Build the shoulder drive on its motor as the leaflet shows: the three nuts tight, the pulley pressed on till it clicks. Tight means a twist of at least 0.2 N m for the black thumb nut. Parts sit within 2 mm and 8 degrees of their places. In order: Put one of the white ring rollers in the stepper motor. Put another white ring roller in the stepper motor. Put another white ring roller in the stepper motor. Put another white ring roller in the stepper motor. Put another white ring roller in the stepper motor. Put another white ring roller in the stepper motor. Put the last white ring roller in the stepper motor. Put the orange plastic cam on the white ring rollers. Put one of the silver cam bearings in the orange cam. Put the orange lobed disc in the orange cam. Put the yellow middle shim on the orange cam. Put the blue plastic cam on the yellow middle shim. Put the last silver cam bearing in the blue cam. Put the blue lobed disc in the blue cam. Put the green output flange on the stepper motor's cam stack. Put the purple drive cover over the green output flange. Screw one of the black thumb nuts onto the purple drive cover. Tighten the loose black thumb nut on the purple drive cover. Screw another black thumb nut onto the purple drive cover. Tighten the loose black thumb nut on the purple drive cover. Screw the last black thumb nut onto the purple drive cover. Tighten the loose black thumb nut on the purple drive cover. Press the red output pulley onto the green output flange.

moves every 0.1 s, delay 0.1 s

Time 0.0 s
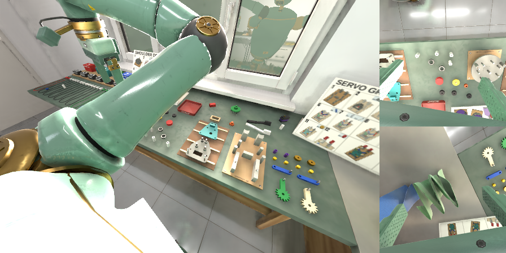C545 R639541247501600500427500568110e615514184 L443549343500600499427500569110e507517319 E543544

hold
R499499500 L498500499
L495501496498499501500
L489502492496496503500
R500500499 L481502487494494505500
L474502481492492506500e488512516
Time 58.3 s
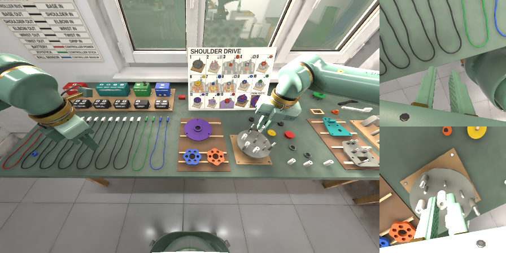C552 R569597326500600500595500468014e622535275 L425588301500600500585500447020e368537257 E500551

R487507505
R496508502
R500505500
hold
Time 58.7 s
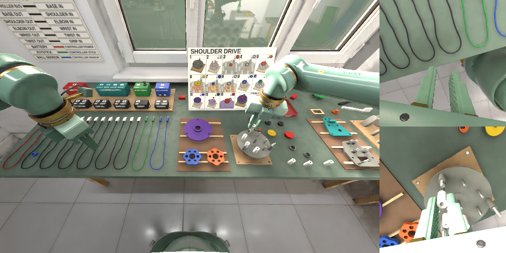C552 R564600328500600500595500468014e617536281 L425588301500600500585500447020e368537257 E500551

R500500499
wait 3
R501500499
R501501499
R501503499
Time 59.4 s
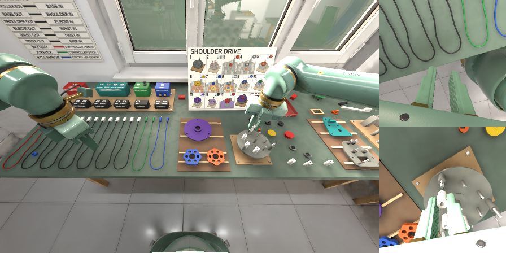C552 R564600328500600500595500468014e618537280 L425588301500600500585500447020e368538257 E500551

R500504499
R500504500
R500504500
hold
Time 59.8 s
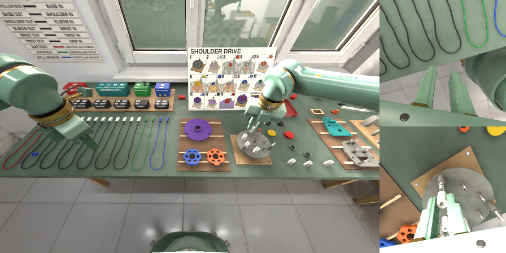C552 R564602328500600500595500468014e618538280 L425588301500600500585500447020e368538257 E500551

hold
hold
R500505499
R500511499
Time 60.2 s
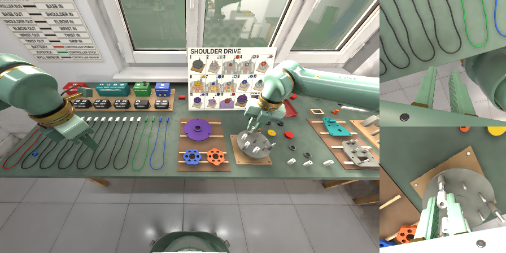C552 R564603328500600500595500468014e618538281 L425588301500600500585500447020e368538257 E500551

R500511500
R500509500
R500505499
R500502499500500500515
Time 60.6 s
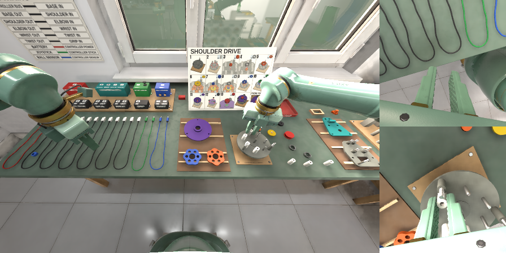C552 R564607328500600500595500468014e617540281 L425588301500600500585500447020e368537257 E500551

R500501499500500500507
hold
hold
hold
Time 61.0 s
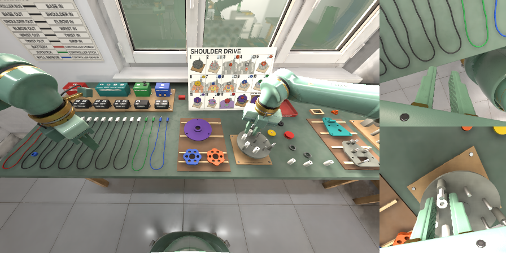C552 R564608328500600500595500468021e617541281 L425588301500600500585500447020e368538257 E500551

R500499500
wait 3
R500492499
R502484498
R510477493
R520475486500500500505
